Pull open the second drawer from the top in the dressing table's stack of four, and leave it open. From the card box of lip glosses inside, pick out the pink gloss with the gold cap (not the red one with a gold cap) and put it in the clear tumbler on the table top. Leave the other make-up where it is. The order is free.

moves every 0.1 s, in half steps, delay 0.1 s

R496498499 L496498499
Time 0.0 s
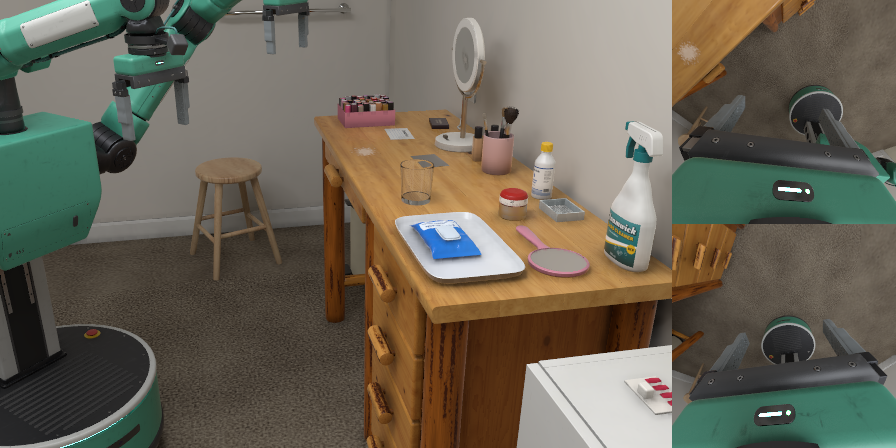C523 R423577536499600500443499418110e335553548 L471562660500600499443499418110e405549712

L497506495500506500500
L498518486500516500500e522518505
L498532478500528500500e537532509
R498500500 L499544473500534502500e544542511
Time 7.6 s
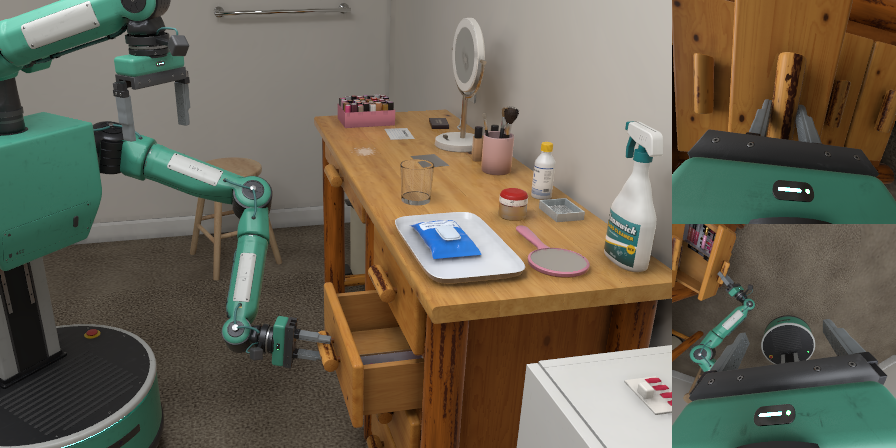C523 R423577536499600500443499418110e335553548 L492721588598509485491600500036e442658669

R496498501 L394496488
L396496489
L401496490501496498500
L415496491501492498500
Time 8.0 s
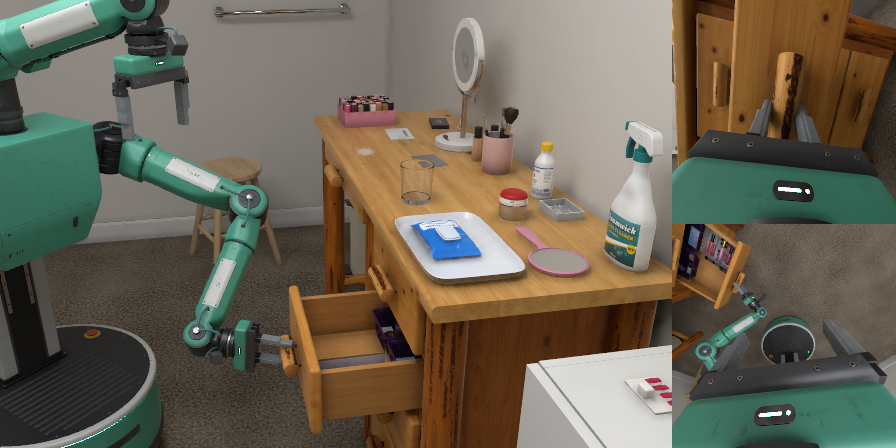C523 R423577536499600500443499418110e335553548 L470721584598509484491600500036e440663665

L430496493503490497500
L451496496504492499500
L467496498
L482496501502496501500
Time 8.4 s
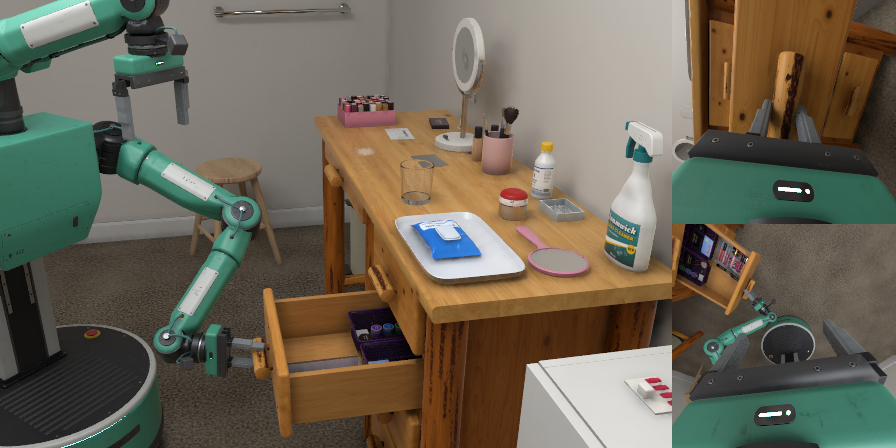C523 R423577536499600500443499418110e335553549 L456721582599507489493600499036e436669659

R497498503
hold
hold
L498498500500500500500
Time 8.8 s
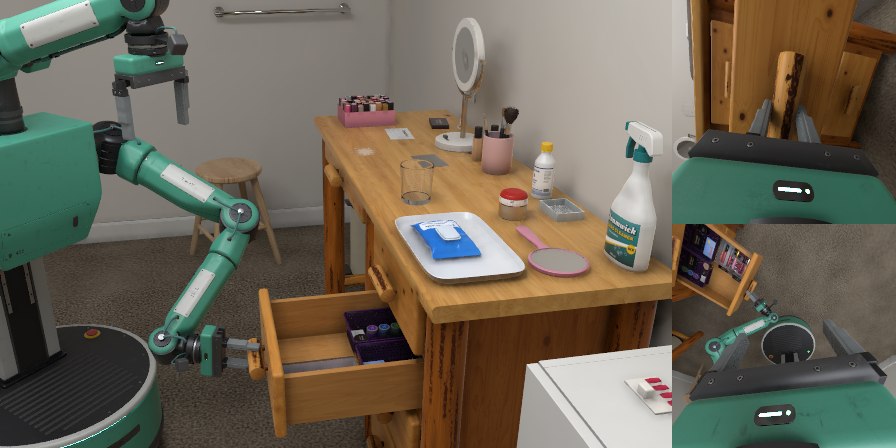C523 R423577536499600500443499418110e335553549 L454721581599507490493600499036e435669658

hold
hold
R498500500
L498498500500500500522
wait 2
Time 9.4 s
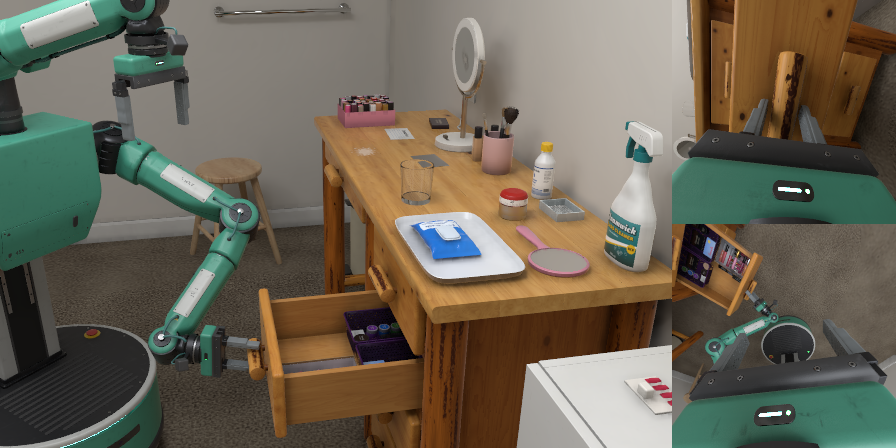C523 R423577536499600500443499418110e335553549 L454721581599507490493600499056e435669658

hold
L498498500
L484496500502498501500
L464494497
R496498499 L444486490501500504500
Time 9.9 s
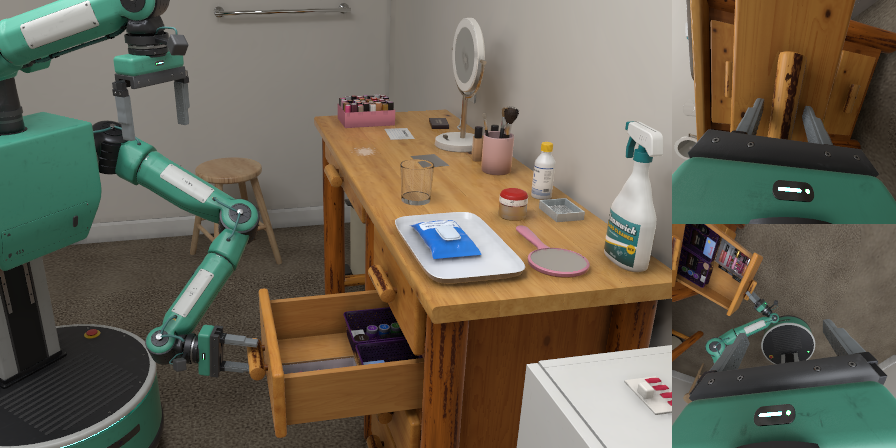C523 R423577536499600500443499418110e336553549 L452721581599508491492600500058e435670657

L432478484500502508500
L452458483499502519500
L486442485497502530491e522464513
L517432487497500536500e532450527
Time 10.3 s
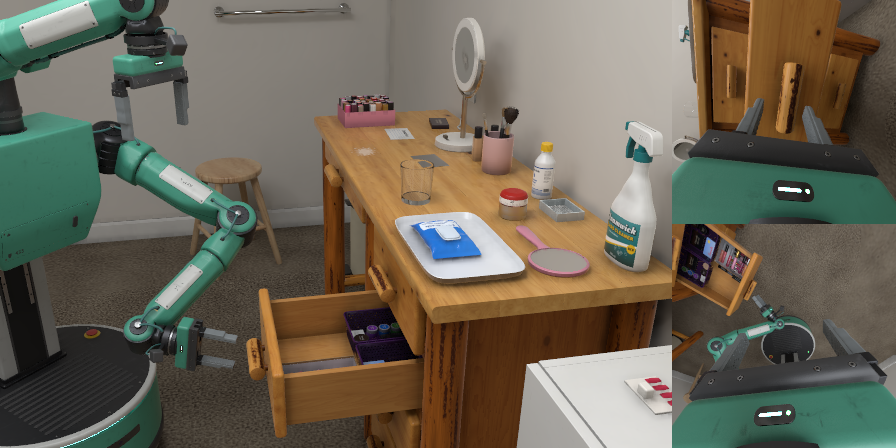C523 R423577536499600500443499418110e335553548 L441715578598518489481598500058e434670655

L531432490497498536485e529454534
L542434494495496536500e526458537
L548436494495496538490
L553442497497496538500
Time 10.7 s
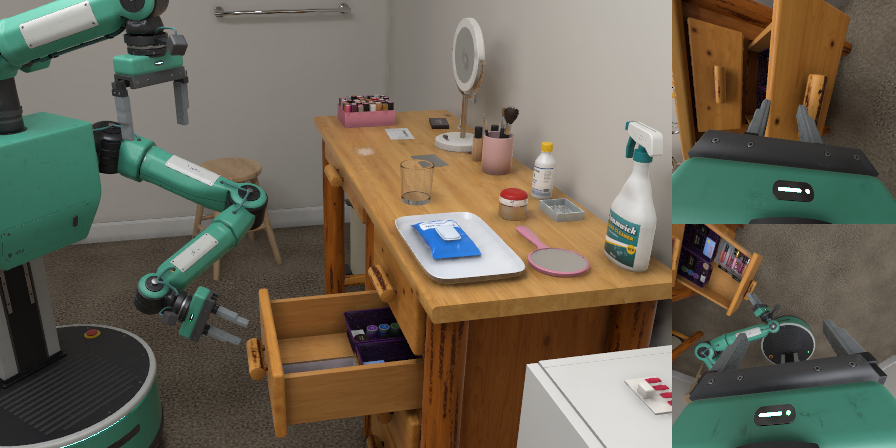C523 R423577536499600500443499418110e335553548 L449701576589544490456589496031e440660661

L555450498497496536496
L559464497495494536500
L560478499495494536500
L560494499495496536500
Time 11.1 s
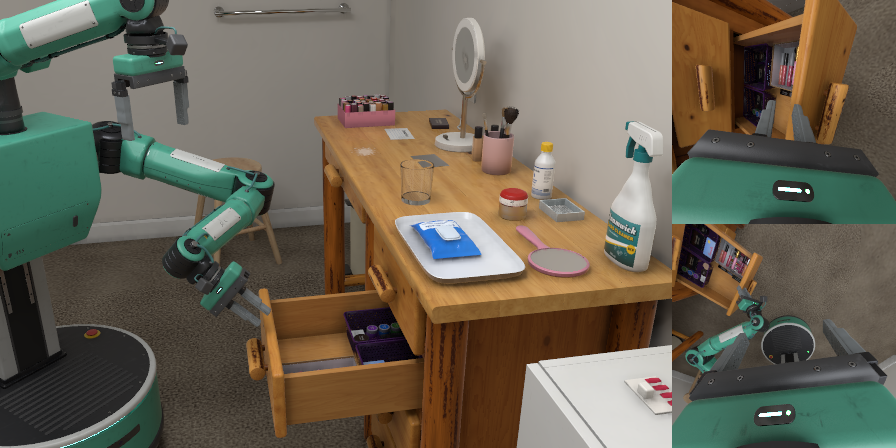C523 R423577536499600500443499418110e335553548 L461692575574567491433574492025e443653669

L558508500495496536500
L552522501495494536500e502498508
L545530499492494535500
L541536498492496535500
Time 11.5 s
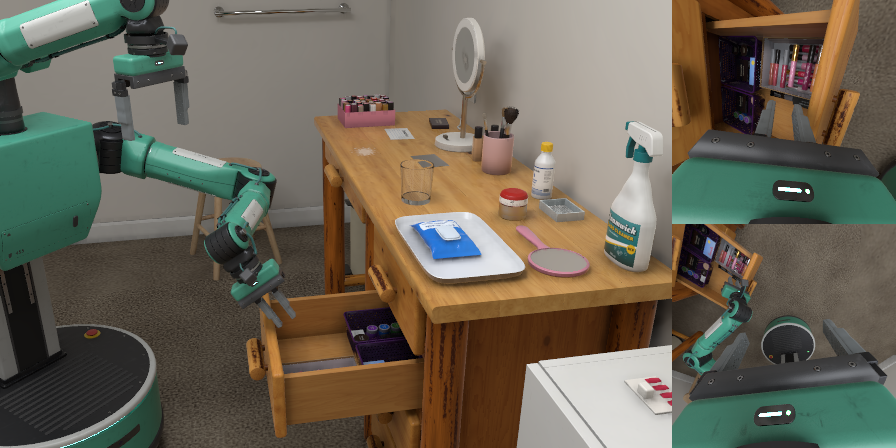C523 R423577536499600500443499418110e335553548 L473695575554584491416552487025e444652672

L537540499492496535500
L532544498492494535500
L530546496492494535500
L528548497492494535500
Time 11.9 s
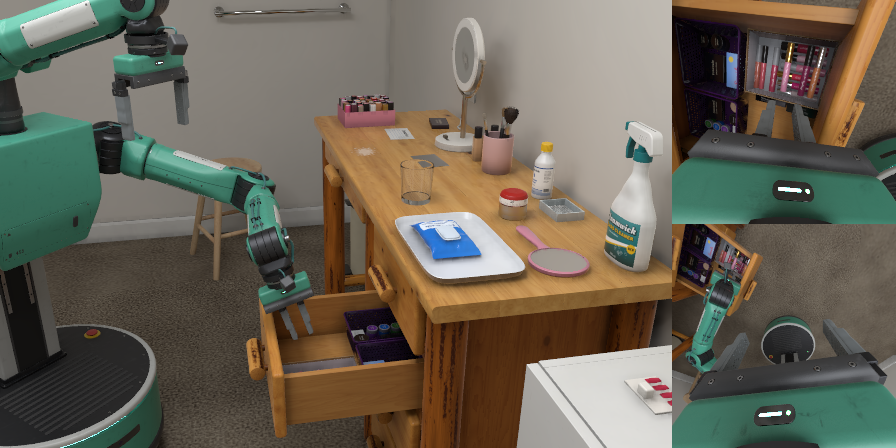C523 R423577536499600500443499418110e335553548 L482704575530595488406528481025e443655672

L528548497492494535500
L524540496491496529500
L516530498493496522500
L508516500497498513500
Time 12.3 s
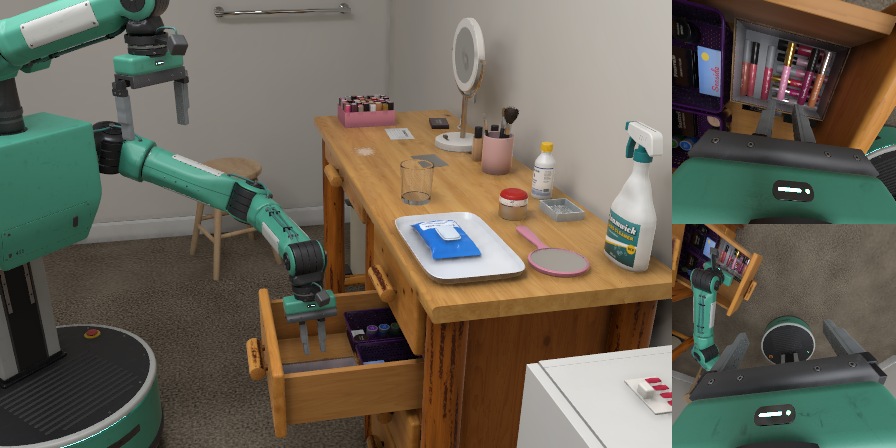C523 R423577536499600500443499418110e335553548 L487714574507598483403503477025e441659667

hold
hold
hold
L501510498491502496500
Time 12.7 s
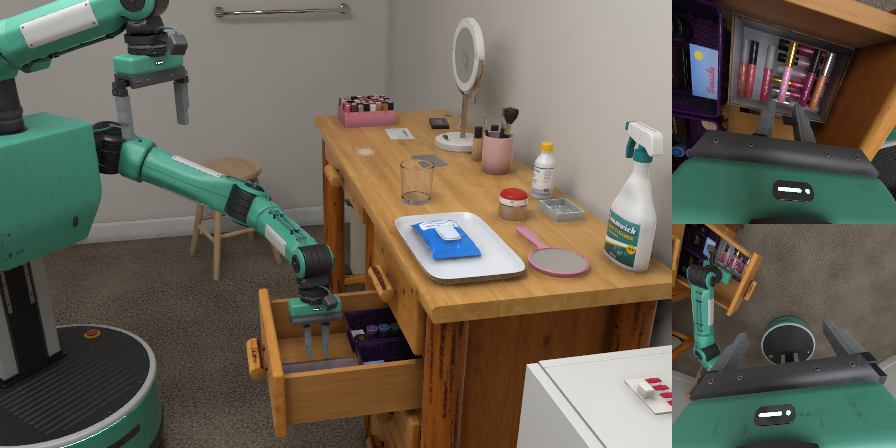C523 R423577536499600500443499418110e335553548 L488715574503598483403499476025e441660665

L503524495482506494500
L503536495478506493500
L504540493480506493500
L502540491487504497500
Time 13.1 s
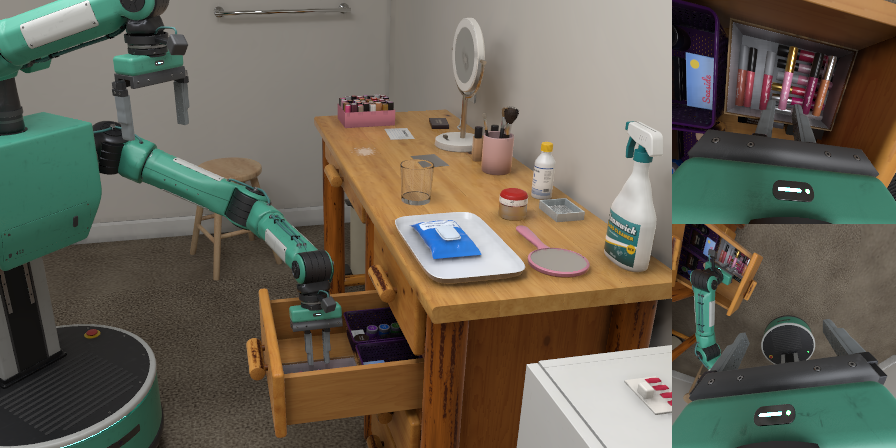C523 R423577536499600500443499418110e335553548 L489721573506595470402500480025e440664669

L501534489
L499520490
L499510494500500498500
hold
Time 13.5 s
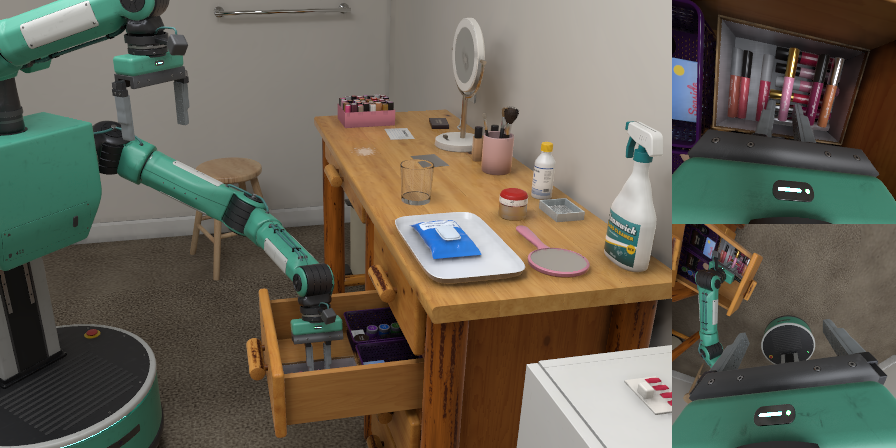C523 R423577536499600500443499418110e335553548 L490728571507594467402500481025e438669669

hold
hold
L498498500500500500484
hold
hold
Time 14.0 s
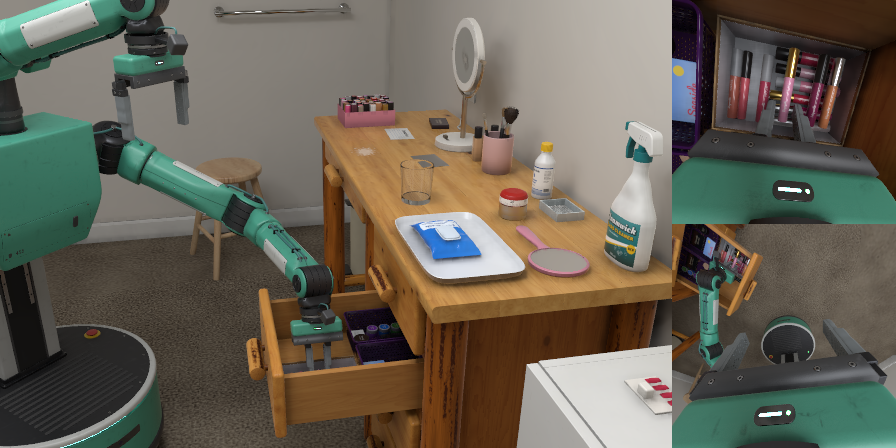C523 R423577536499600500443499418110e335553548 L490728571507594466402501481020e438669669

hold
hold
L500498500500500500496
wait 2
L498498500
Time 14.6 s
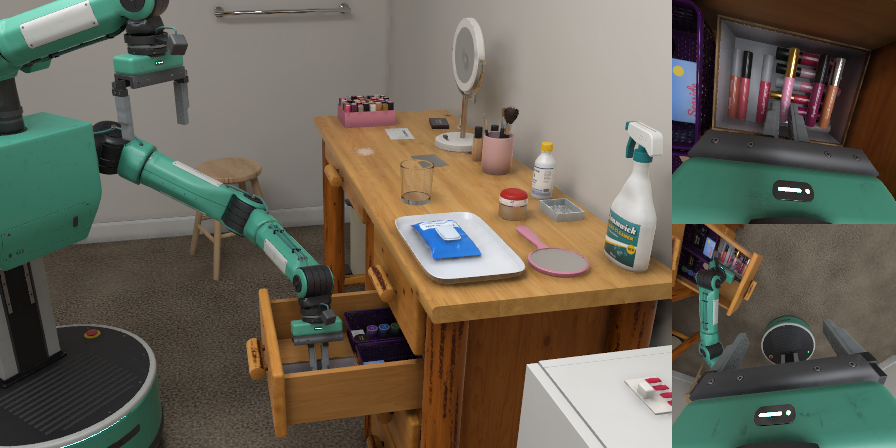C523 R423577536499600500443499418110e335553548 L490728571507594466402501481013e438669668

hold
hold
L496498501
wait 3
L498482500e505488497
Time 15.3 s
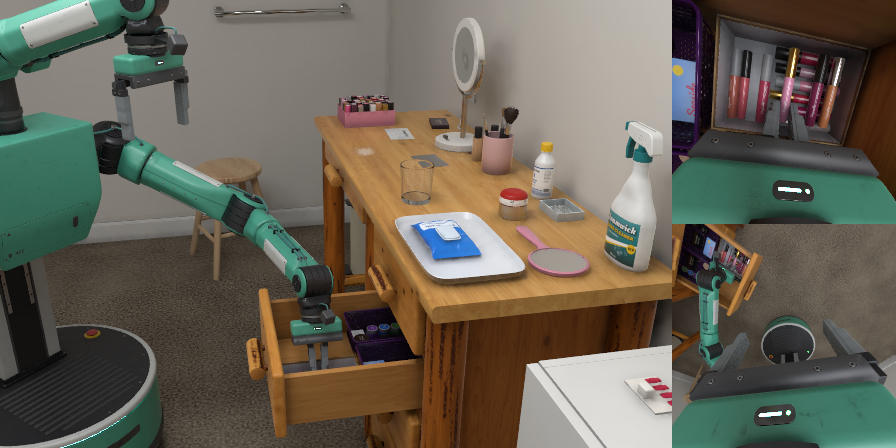C523 R423577536499600500443499418110e335553548 L490728571507594466402501481013e438669669

L498464500
L498444500
L498434500502500500500
L502424508504504499500
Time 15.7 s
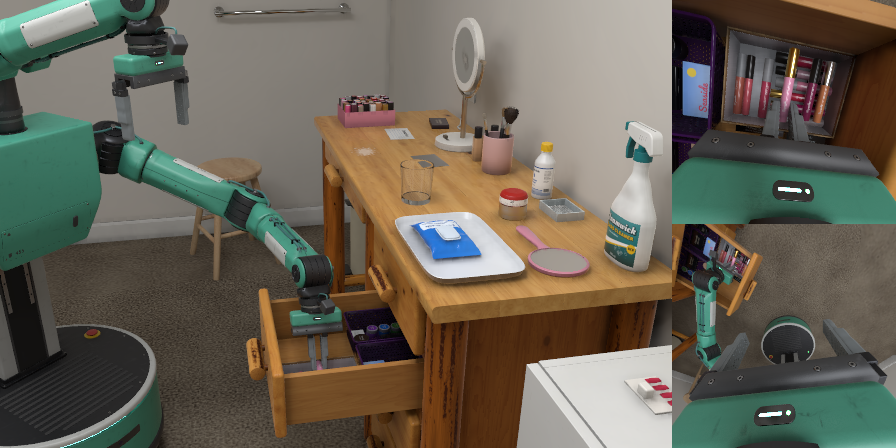C523 R423577536499600500443499418110e335553548 L490720571507594466402501481013e439666670

L504416516507508496500
L508406523513514493500
L511400528518518489500e518440499
L515398533519520487500e518436499
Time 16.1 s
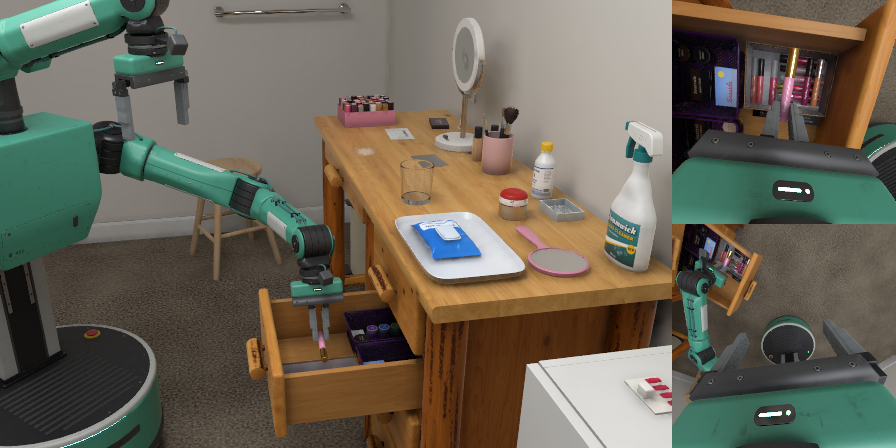C523 R423577536499600500443499418110e335553548 L491702575509596472401506489013e443658672

L516402537521522486500e515440500
L516406537523524486500e512440497
L516410539525524485500
L518412539525524483500
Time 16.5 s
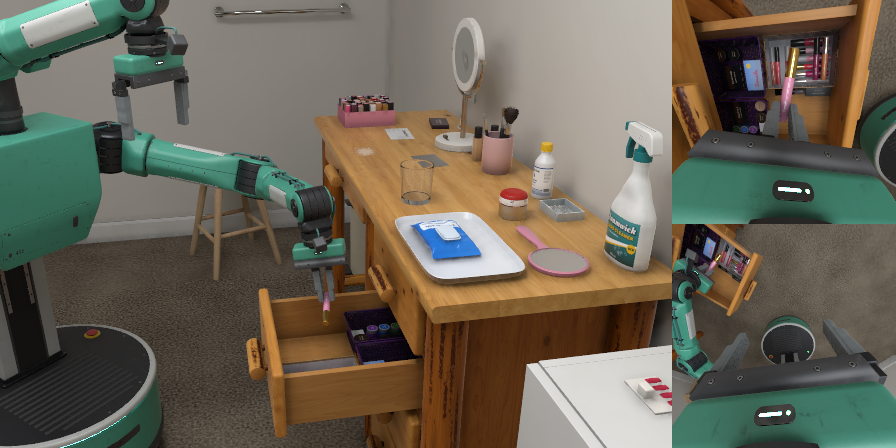C523 R423577536499600500443499418110e335553548 L495682583515598486402516507013e446645673

L520416538523524484500
L520416538523524486500
L520416538525524485500
L522416538525524485500
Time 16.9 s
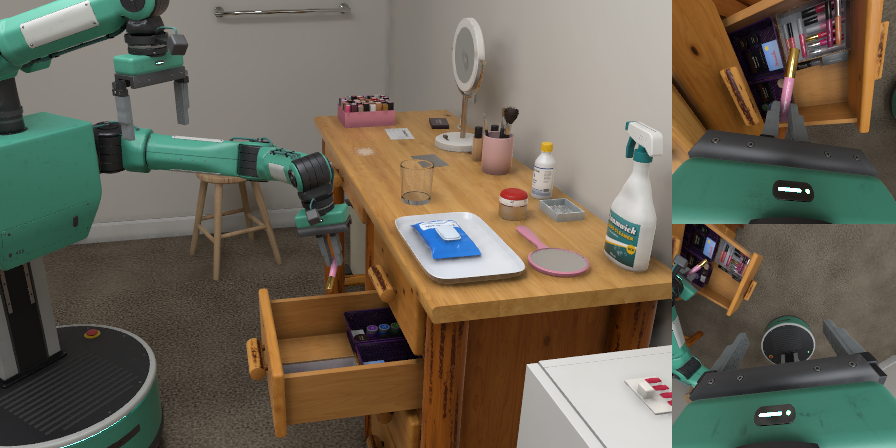C523 R423577536499600500443499418110e335553548 L499664591525597499407524528013e448633673

L524416539523524484500
L524416539523524486500
L527416541523524486500e499446502
L529416540525524485500e497446503
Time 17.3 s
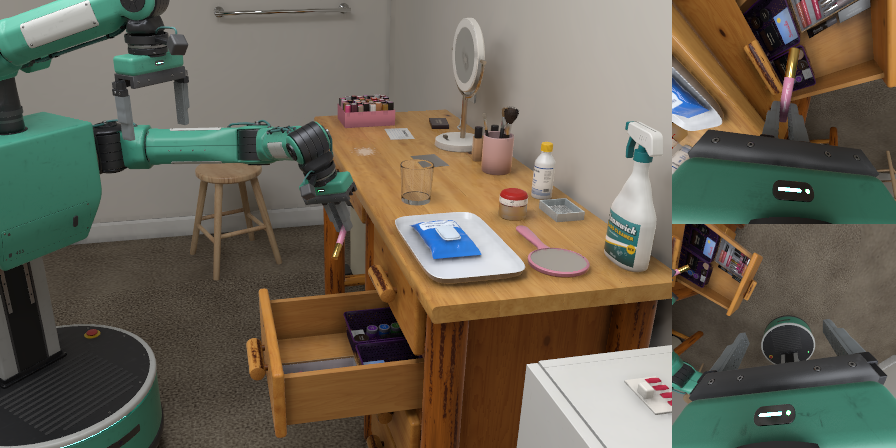C523 R423577536499600500443499418110e335553548 L505647599536593511417527549013e448623674

L529416542525524485500e497450503
L531418540526522487500e493454504
L531420542526522487500
L531420542526522487500
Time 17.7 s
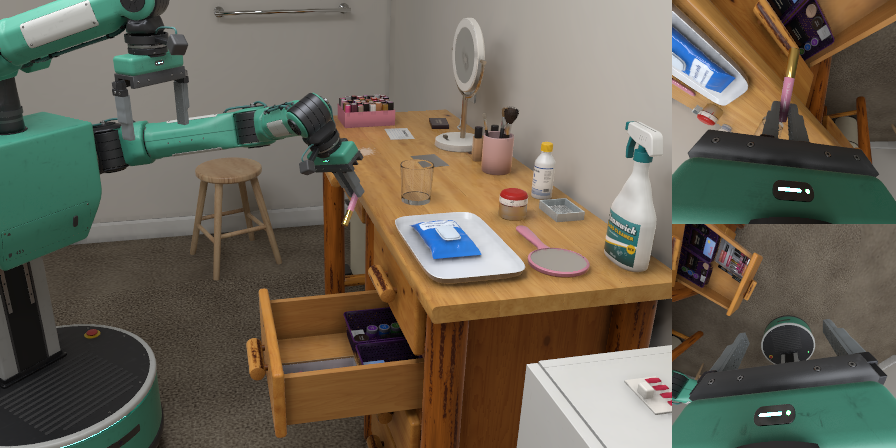C523 R423577536499600500443499418110e335553548 L512630608548586520429524567013e447611677

L532420544528522487500
L532420544528520489500
L531420542529520491500
L531420542529520491500
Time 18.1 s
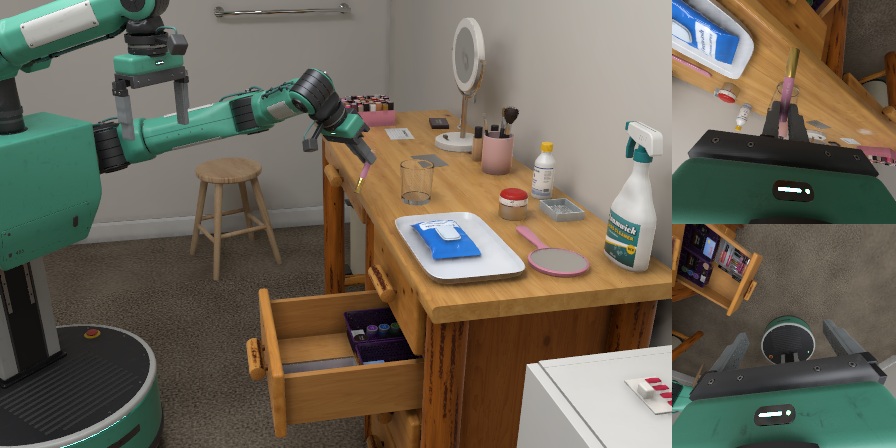C523 R423577536499600500443499418110e335553548 L519614618558576528443514581013e445603679

L528426538528518489500
L520442530520514491500
L513460519513510495500
L507478511508504498500
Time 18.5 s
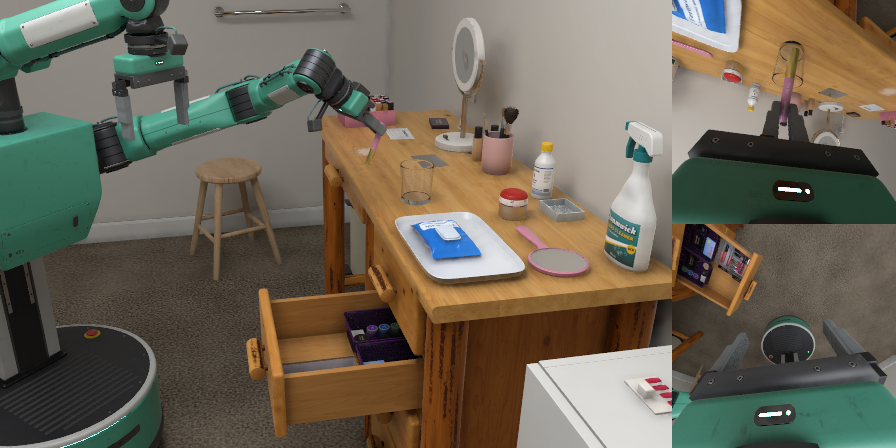C523 R423577536499600500443499418110e335553548 L525600625567567533454502589013e443596681

hold
hold
hold
L510498508
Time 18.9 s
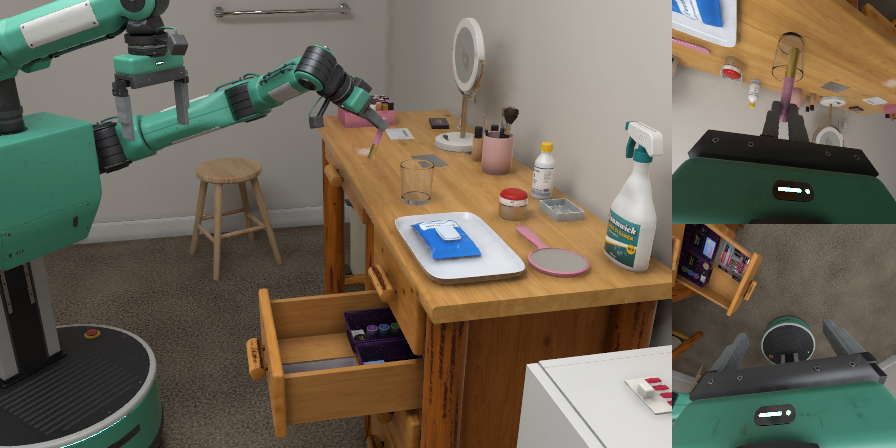C523 R423577536499600500443499418110e335553548 L526599626567566534455500589013e443595681

L527500518
L549500531e498500492
L568500539500502500500e498498484
L580500546498502500500
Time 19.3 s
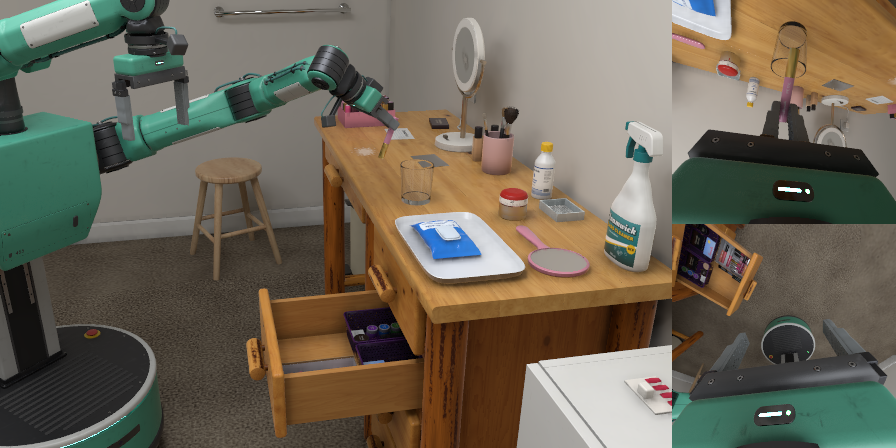C523 R423577536499600500443499418110e335553548 L534599631567566534454500589013e443595680

L580508548
L566530539
L544552526
L519570512500502500500
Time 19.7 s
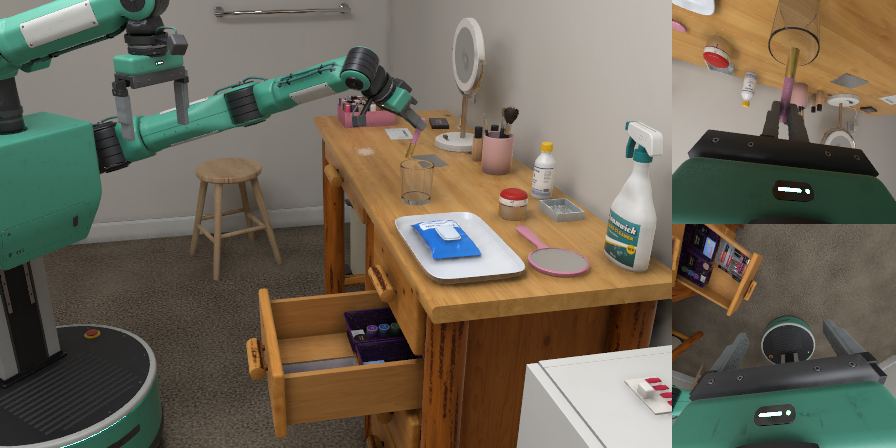C523 R423577536499600500443499418110e335552548 L550604639566567533455500589013e443596675

L501572504
L491562498500500500500
L491548496
L493534496
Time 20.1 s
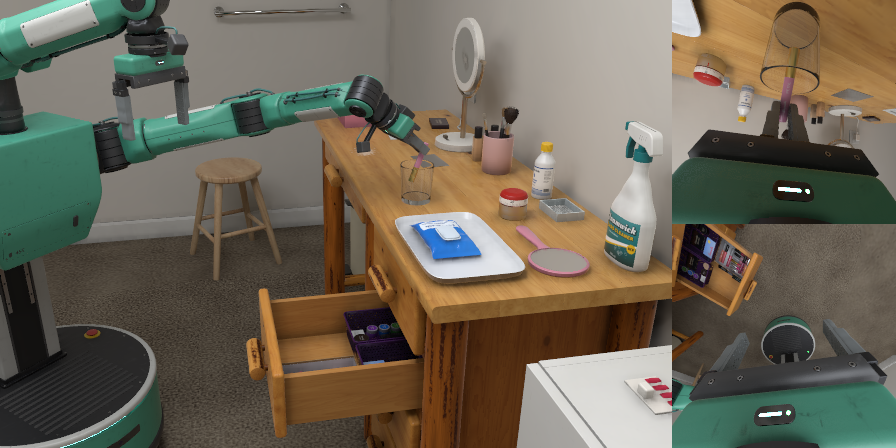C523 R423577536499600500443499418110e335552548 L551619640567567533455500590013e446604680

L493528498
L494522500
L496518499
L496510499
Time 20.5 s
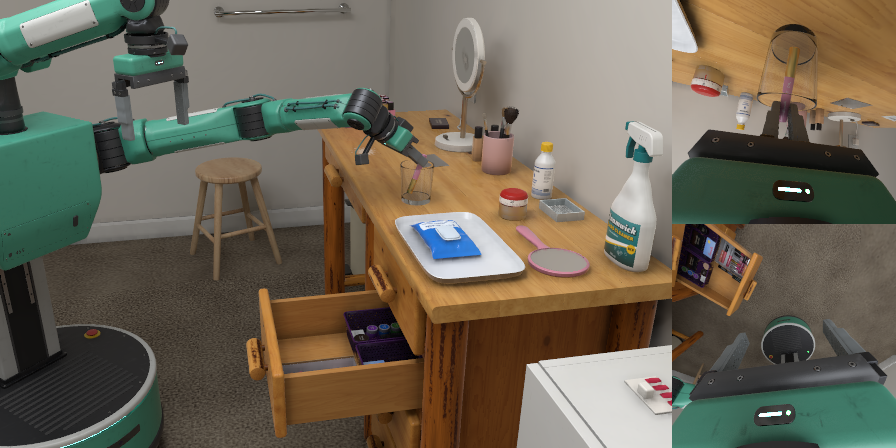C523 R423577536499600500443499418110e335552548 L550625640567567533455500589013e447608683

hold
hold
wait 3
L498494499
hold
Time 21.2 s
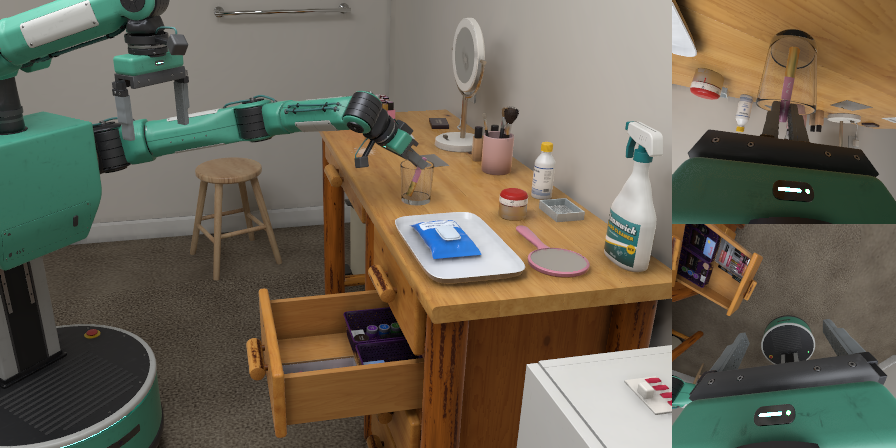C523 R423577536499600500443499418110e335552548 L550626640566567533455500589013e447609683

hold
L496496499
hold
L496496499500500500512
Le498494492
hold
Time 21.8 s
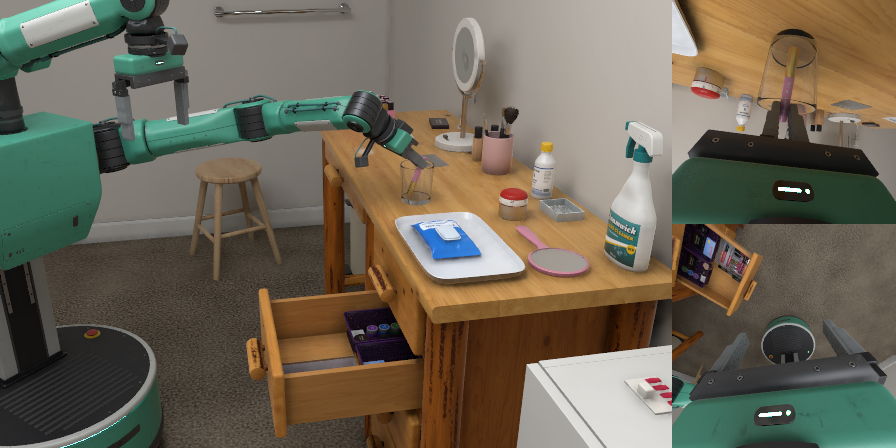C523 R423577536499600500443499418110e335552548 L550626640566567533455500589014e447609683

hold
L496496499
L486488495
L477476489
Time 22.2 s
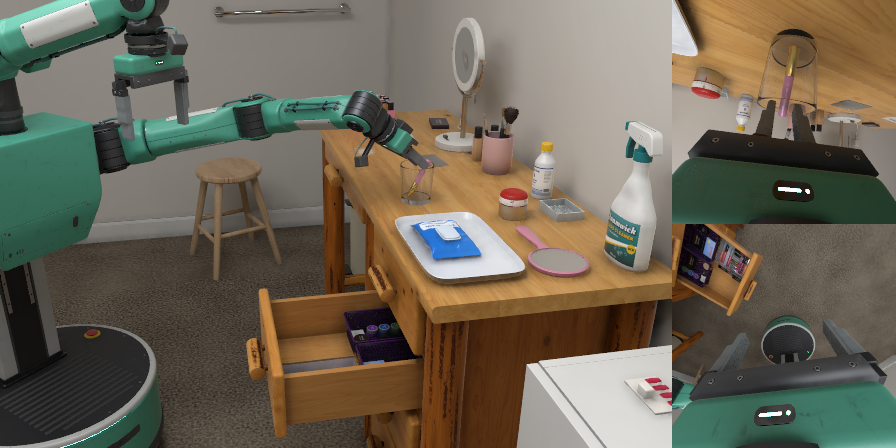C523 R423577536499600500443499418110e335553548 L550626639566567533455500589025e446607683

L463458483
L451444477500500500528
L444432473
L442424474500500500540
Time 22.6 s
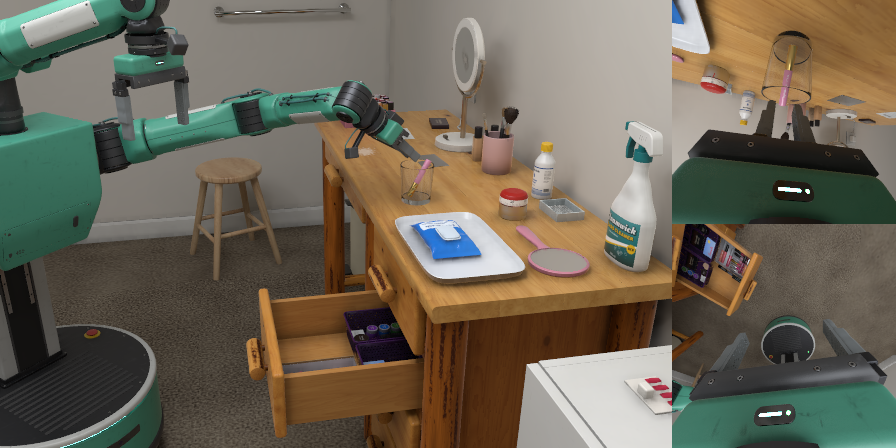C523 R423577536499600500443499418110e335553548 L543618636567567533456500590031e446604684

L446424474500500500524
L453430477500500500514
L465448482
L475464490
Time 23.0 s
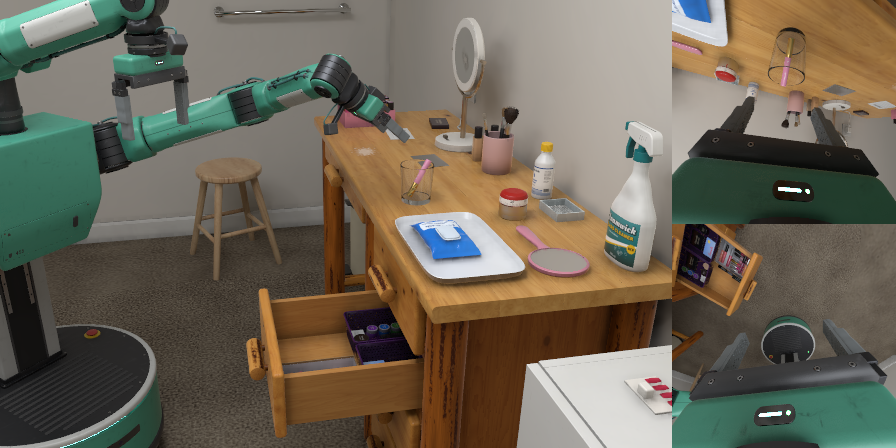C523 R423577536499600500443499418110e335553548 L532603631567567532456501590085e444597683

L486482495
hold
L498498499
hold
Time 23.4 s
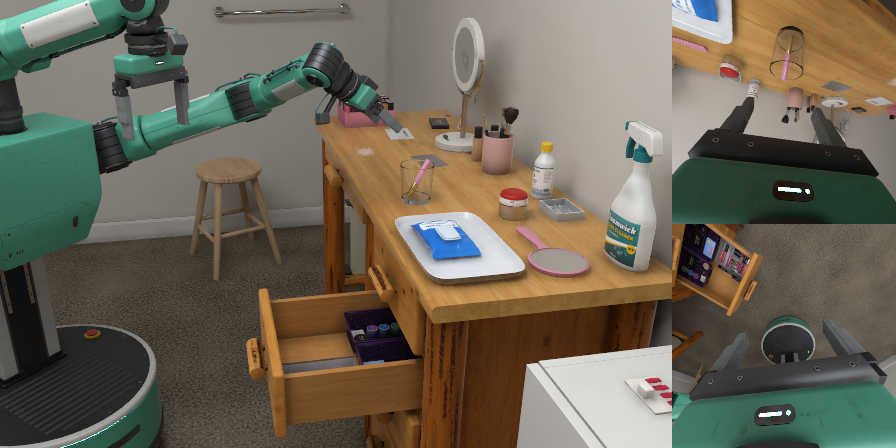C523 R423577536499600500443499418110e335553548 L529599629567567533456501590085e443595682

hold
hold
hold
hold
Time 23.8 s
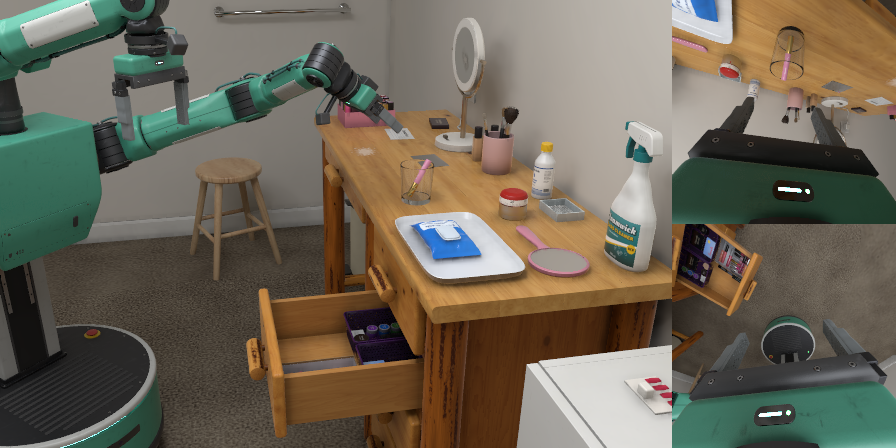C523 R423577536499600500443499418110e335553548 L529599629567567533456500590085e443595682

hold
hold
hold
hold
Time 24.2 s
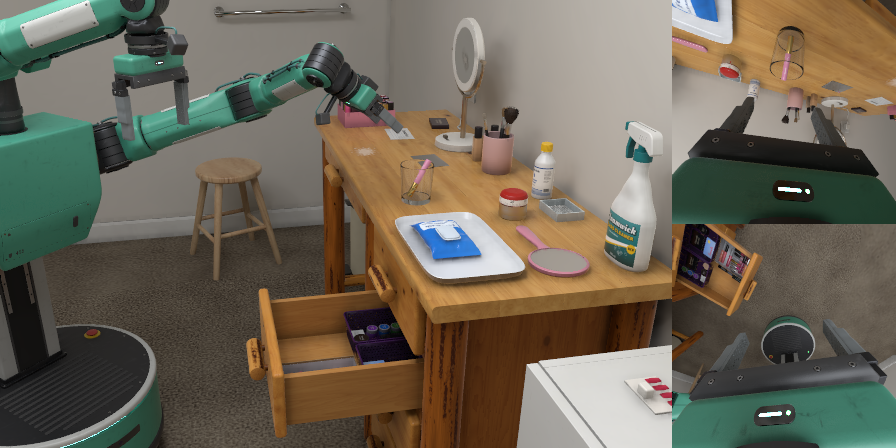C523 R423577536499600500443499418110e335553548 L529599629567567533456500590085e443595682

done
